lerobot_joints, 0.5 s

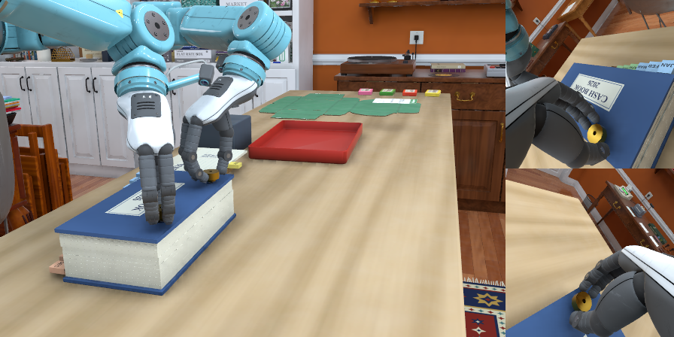R joints 116 2 -117 76 85 -95 134, 567 -79 90, 0 0 -100, 44 -90 0, 30, tips 15 24 124, 24 68 126, 6 69 125. L joints 99 19 -92 54 128 -81 -82, 566 83 92, 0 -1 -100, 40 92 -1, 29, tips 15 -25 124, 24 -69 125, 7 -69 125. Torso joints 252. Base. Camera 865 -625 309, -30 91 -27, 95 31 -2
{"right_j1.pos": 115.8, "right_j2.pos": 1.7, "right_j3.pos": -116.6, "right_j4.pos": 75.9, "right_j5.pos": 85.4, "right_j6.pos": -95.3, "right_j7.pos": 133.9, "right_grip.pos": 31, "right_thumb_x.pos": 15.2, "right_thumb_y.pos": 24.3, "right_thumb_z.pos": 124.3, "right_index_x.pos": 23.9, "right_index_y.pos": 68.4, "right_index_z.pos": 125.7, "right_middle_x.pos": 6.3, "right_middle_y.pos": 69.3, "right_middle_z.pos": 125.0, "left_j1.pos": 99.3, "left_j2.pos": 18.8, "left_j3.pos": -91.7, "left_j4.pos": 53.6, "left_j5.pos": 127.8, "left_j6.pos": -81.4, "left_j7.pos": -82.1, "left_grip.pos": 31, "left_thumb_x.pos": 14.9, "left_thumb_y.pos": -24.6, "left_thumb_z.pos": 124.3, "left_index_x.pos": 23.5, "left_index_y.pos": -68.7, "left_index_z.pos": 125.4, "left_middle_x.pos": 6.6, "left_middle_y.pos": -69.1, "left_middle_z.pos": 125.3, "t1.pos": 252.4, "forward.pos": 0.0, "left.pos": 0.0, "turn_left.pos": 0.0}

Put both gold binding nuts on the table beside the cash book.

{"right_j1.pos": 114.3, "right_j2.pos": -0.4, "right_j3.pos": -115.8, "right_j4.pos": 70.5, "right_j5.pos": 87.9, "right_j6.pos": -98.8, "right_j7.pos": 137.6, "right_grip.pos": 4, "right_thumb_x.pos": 15.8, "right_thumb_y.pos": 40.1, "right_thumb_z.pos": 121.6, "right_index_x.pos": 23.3, "right_index_y.pos": 58.1, "right_index_z.pos": 124.1, "right_middle_x.pos": 6.4, "right_middle_y.pos": 59.4, "right_middle_z.pos": 123.3, "left_j1.pos": 99.0, "left_j2.pos": 14.7, "left_j3.pos": -91.0, "left_j4.pos": 46.7, "left_j5.pos": 127.4, "left_j6.pos": -87.9, "left_j7.pos": -90.2, "left_grip.pos": 5, "left_thumb_x.pos": 15.4, "left_thumb_y.pos": -35.4, "left_thumb_z.pos": 122.6, "left_index_x.pos": 23.6, "left_index_y.pos": -61.0, "left_index_z.pos": 124.5, "left_middle_x.pos": 6.5, "left_middle_y.pos": -60.5, "left_middle_z.pos": 123.6, "t1.pos": 252.4, "forward.pos": 0.1, "left.pos": 0.1, "turn_left.pos": 0.0}
